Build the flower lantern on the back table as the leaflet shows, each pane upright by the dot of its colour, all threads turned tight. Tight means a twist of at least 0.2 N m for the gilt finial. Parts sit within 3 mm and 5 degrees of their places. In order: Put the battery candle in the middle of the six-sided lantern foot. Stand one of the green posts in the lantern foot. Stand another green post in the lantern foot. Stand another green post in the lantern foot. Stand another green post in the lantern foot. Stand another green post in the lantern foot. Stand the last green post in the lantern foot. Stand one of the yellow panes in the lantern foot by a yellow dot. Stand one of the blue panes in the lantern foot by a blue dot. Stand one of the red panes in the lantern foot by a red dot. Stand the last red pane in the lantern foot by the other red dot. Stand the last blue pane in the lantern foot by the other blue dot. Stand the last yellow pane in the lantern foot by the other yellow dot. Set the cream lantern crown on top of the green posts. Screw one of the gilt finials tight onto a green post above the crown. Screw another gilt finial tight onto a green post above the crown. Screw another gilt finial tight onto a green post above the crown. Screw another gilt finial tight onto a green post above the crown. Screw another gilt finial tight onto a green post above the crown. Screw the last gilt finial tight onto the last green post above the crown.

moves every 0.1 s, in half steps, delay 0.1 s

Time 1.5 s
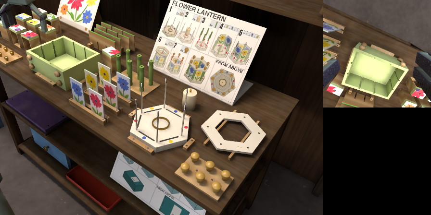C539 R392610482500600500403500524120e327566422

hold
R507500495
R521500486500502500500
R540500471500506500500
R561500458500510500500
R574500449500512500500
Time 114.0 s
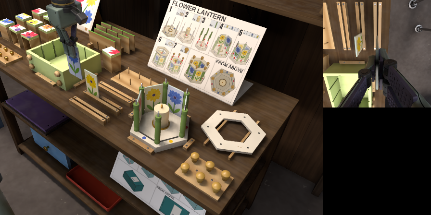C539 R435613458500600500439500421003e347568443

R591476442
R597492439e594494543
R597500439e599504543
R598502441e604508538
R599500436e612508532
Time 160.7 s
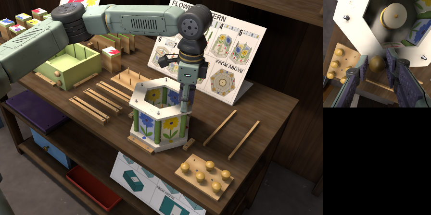C539 R523633423500600500517500599032e440590453

R500500500500384500500
R500500500500380500500
R500500500500378500500
R500500500500378500500
R500500500500378500500e497494500
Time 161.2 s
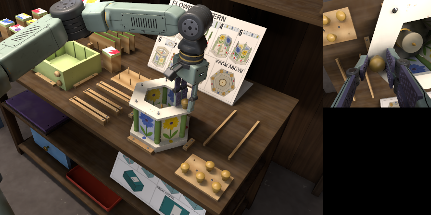C539 R523633422500600500435500576032e440587453

R500500500500376500500
R500500500500380500500
R501500501500380500500
R501500501500380500500
R500500500500380500500
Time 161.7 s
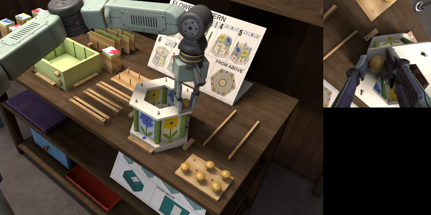C539 R523633422500600500403500474032e439584452

R500500500501380499500
R500500500500382500500e499490499
R500498500500380500500
R500500500500380500500
R500500500500380500500
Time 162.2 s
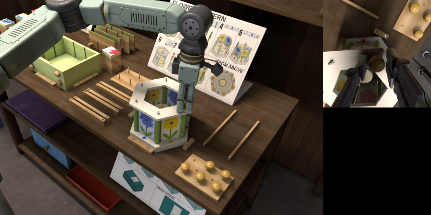C539 R523633422500600500491500400032e439580452

R499500501500380500500
R500500503500380500500
R500500500500380500500
R500500500500380500500
R499498499500390500468
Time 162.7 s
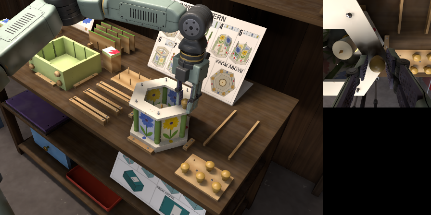C539 R523633423500600500586500448032e438574451

R500498500500432500500
R500500500500472500500
hold
hold
hold
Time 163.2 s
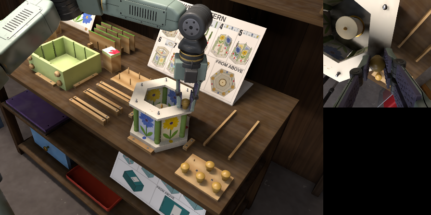C539 R523633423500600500600500499024e437570450

R500502500500508500500
R500502500500550500500
R501502501500594500500
R501502501500614500500
R500502500500622500500
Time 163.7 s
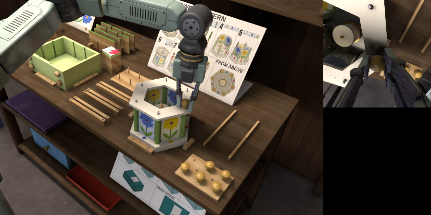C539 R523633423500600500594500466023e437572450

R501502499500624500500e503532508
R501502499500624500500
R501502499500622500500
R501502499500620500500
R501502499500620500500
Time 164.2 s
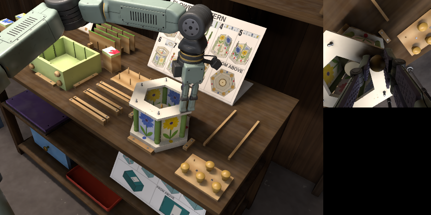C539 R523633423500600500509500400023e438579452

R501502499500622500500
R500502497500622500500
R500502497500622500500
R499502499500622500500
R499502499500622500500
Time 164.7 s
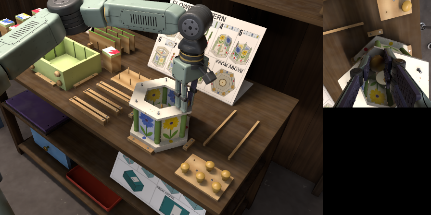C539 R523633423500600500416500446023e439583453

R499502499500624500500
R499502499500622500500
R499502499500620500500
R499502499500618500500
R499502499500592500500
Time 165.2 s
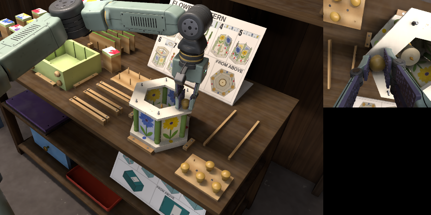C539 R523633422500600500414500551023e439586453

R500500500500476500500
hold
hold
hold
hold
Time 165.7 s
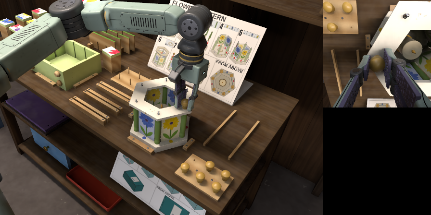C539 R523633422500600500420500560023e439586453

R501500501500534500500
R501500501500568500500
R501500501500582500500
R500500500500580500500
R500500500500566500500
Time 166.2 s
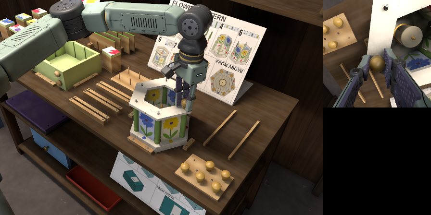C539 R523633422500600500455500589023e439587453

R500500500500548500500
R500500500500530500500
R500500500500516500515
hold
hold
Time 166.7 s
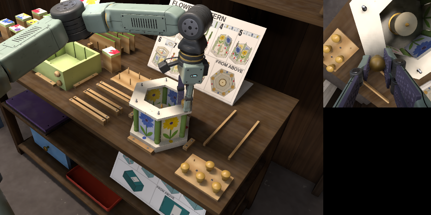C539 R523633422500600500484500599025e440588453

hold
hold
hold
R500496500
R500482500
R501466499500498500500
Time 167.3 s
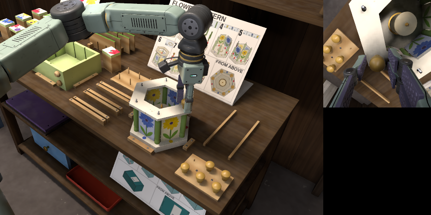C539 R523633422500600500485500599038e440588453

R500448492500478500500e501452490
R499440480500454500500e499438486
R501454457500432500500e509448481
R503482438500420500500
R504500430500416500500
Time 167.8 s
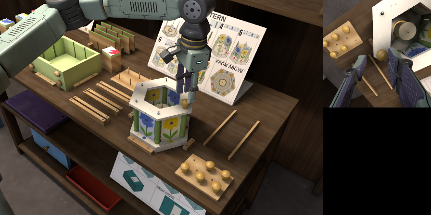C539 R523621418500600500456500590038e441577450

R503504432500414500500
R502510436500414500500
R502520439499414501500e523498483
R502530448497416500500e521510489
R501542457499416499500
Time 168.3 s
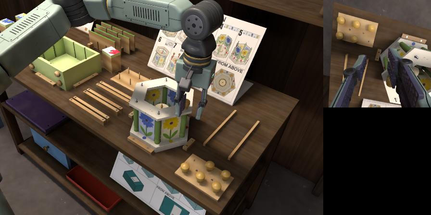C539 R524623400500600501405500532038e446573445

R499552469500416500500
R499560477500416500500
R501568484499414499500
R502570489499416499500
R501572490500424500500
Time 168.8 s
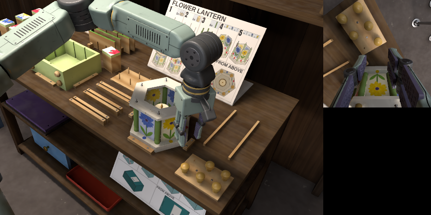C539 R524638392500600500410500456038e450575443

R500568492500436500500
R500558494499460499500
R500542497
R499526499
hold
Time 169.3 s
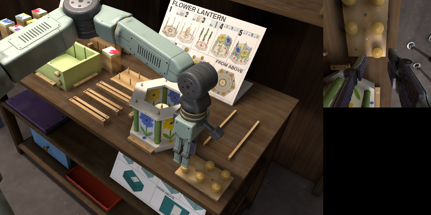C539 R525653390500600500440500420038e452580443

hold
hold
R501510501
R501522501
R501538499
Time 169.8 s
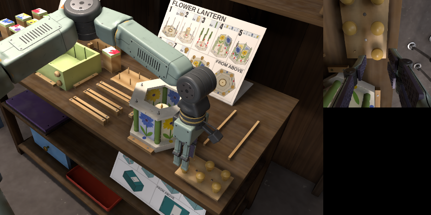C539 R524656390500600500439500420038e452581443

R501546499501500501500
R500542500
R500530500500500500500
R500516500
hold
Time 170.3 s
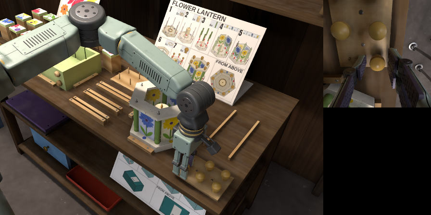C539 R525666390500600500439500420038e454586443

hold
R500498500500500500462
hold
R500500500
hold
hold
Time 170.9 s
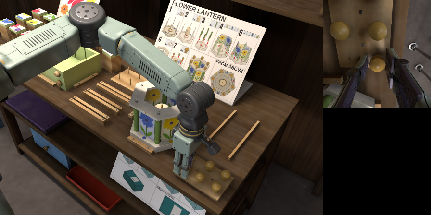C539 R525666390500600500439500420026e454586443

hold
hold
hold
hold
hold
R500482500
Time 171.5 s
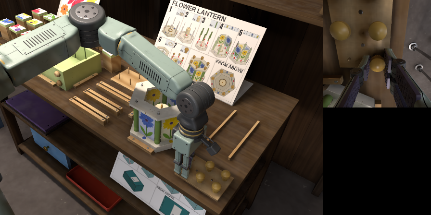C539 R525666390500600500439500420023e454586443

R500460500
R500428500500494500500
R500402500500486500500
R501378501500466500500
R501372501499446501500
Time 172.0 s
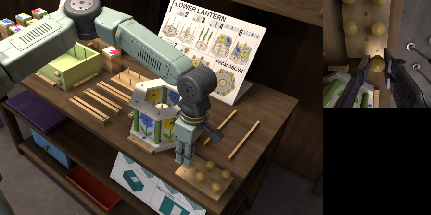C539 R525652390500600500443500418023e452579443

R500382503499428501500e490458491
R500396508501412501500e493474493
R501426528501406501500e492492503
R502450548499404501500e483490509
R503476562499402501500
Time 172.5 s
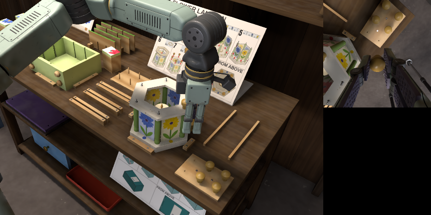C539 R525623393500600500508500400023e448568441

R503492568501402501500e479504516
R504498569501402501500e481510518
R503502568500402500500e479498514
R503500568500402500500
R503500568501400499500e478490509
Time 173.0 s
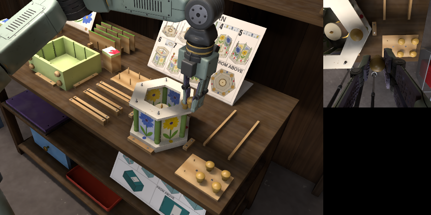C539 R525620410500600499583500445023e443568445

R503500568501402501500e485510513
R503500568500404500500e489512512
R503502571500400500500
R502500572501402501500
R503500571501412501500
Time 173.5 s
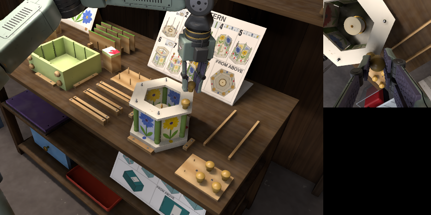C539 R526620429500600499594500533023e438568448

R504506566501422499500
R502514548501442499500
R500518527500462500500
R500512511500480500500
hold
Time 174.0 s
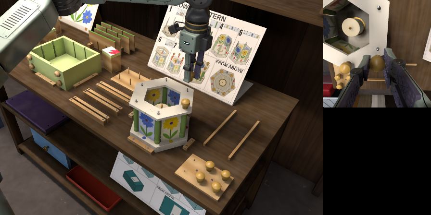C539 R527622443500600500557500582023e437567448

hold
hold
R496516499
R493534499
R494538500
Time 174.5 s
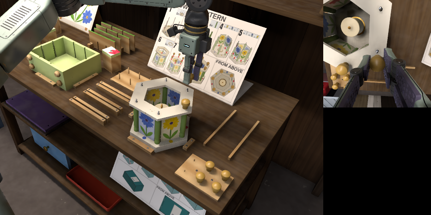C539 R526625443500600500555500584023e436567449

R497532500
R500526500
R500520500500508500500
R500512500500548500500
R500504500500592500500
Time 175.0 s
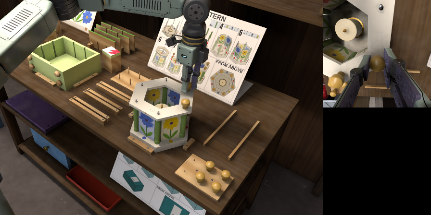C539 R526632443500600500560500580023e436570450

R500502500500612500500
R500502500500618500500
R500502500500618500500
R500502500500618500500
R500502500500620500500
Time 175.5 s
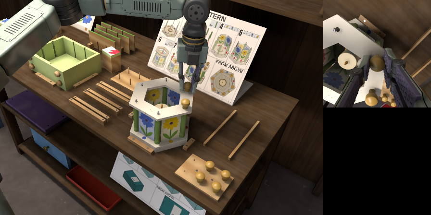C539 R526632444500600500600500490023e436575452

R500502500500620500500
R501502499500618500500
R501502499500618500500
R500502497500618500500
R499502499500618500500
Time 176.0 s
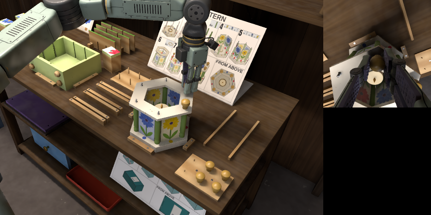C539 R526632444500600500537500407023e437579453

R499502499500618500500
R500502497500620500500
R500502497500620500500
R499502499500622500500
R499502499500622500500
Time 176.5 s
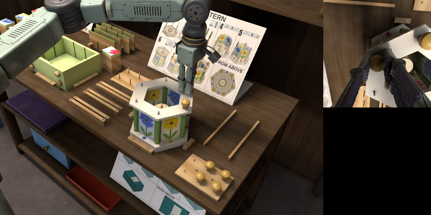C539 R526632444500600500435500424023e437582453

R499502499500620500500
R499502499500618500500
R499502499500620500500
R499504499500622500500
R499504499500620500500
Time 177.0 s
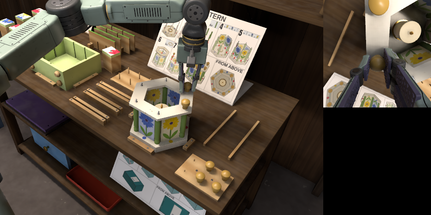C539 R526632443500600500401500511023e437585454

R499504499500616500500
R499504499500618500500e500518503
R497504500500620500500
R497504500500610500500
R499504499500568500500
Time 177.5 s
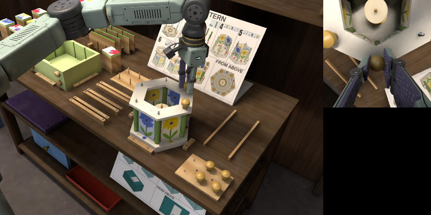C539 R526632443500600500474500597023e437588454

R499504499500528500500
hold
hold
R500500500
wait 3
R500500500500500500510
R500500500500500500509
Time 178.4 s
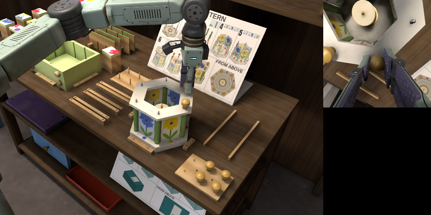C539 R526632443500600500495500600023e437588454

hold
hold
R500500500500496500500
R500500500500460500500
R500502500500414500500
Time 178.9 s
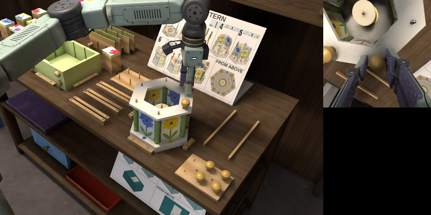C539 R526632443500600500491500600032e437588454

R500502500500386500500
R500500500499380501500
R500500500499378501500
R500500500500380500500
R500500500500378500500
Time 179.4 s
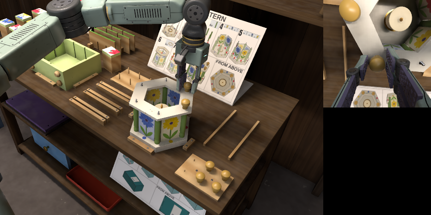C539 R526633443500600500409500542032e437586454

R500500500500378500500
R500500500500378500500
R500500500500380500500e497496500
R500498500500380500500
R500500500500380500500
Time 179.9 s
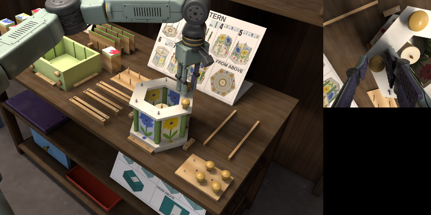C539 R526633443500600500422500438032e437584454

R500500500500378500500
R500500500500380500500
R500500500500378500500
R500500500500382500500
R499500501500380500500
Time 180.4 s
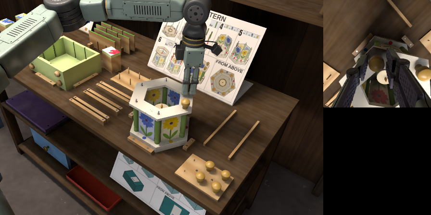C539 R526633443500600500522500402032e437580453

R499498501500380500500
R499498501500378500500
R500500500500380500500
R500500500500382500500e499494499
R500500500500382500468
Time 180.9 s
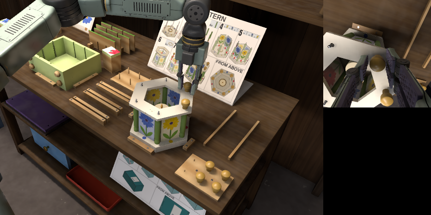C539 R526633444500600500597500476032e436576452

R500500500500420500500
R500500500500464500500
hold
hold
hold
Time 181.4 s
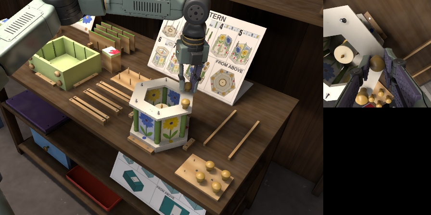C539 R526632444500600500597500523023e436575452

R500500500500504500500
R500500500500540500500
R500500500500588500500
R500500500500614500500
R500500500500618500500
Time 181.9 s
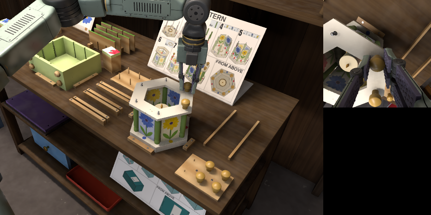C539 R526632444500600500598500482023e436576452

R500500500500622500500
R501500499500622500500
R501500499500622500500
R501500499500622500500
R499500499500622500500
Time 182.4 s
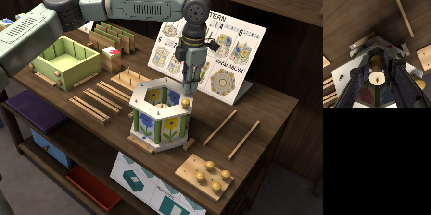C539 R526632444500600500528500404023e437580453

R499500499500622500500
R499500499500622500500
R500500497500622500500
R500500497500620500500
R499500499500622500500
